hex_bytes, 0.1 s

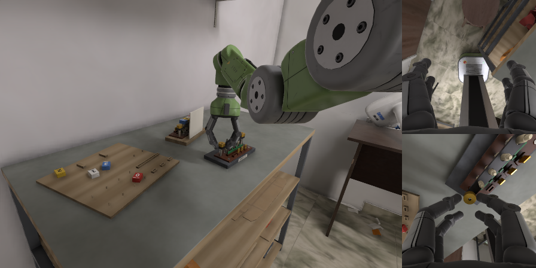R 83 282 630, 0 99 -12, 100 0 -2, 24, tips 18 -20 147, 18 20 147, -18 19 146, -18 -19 146. L -255 166 66, 0 100 0, 16 0 99, 126, tips 18 74 147, 18 -74 147, -18 -74 147, -18 74 147. Base. Camera 357, 2 37 93, 100 -6 0

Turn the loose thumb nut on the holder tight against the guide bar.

800800800800800800D5980D8267FF8007DC7FF8007E47FE800828804800800800800800800000800800800800800800800800800800800800800800800
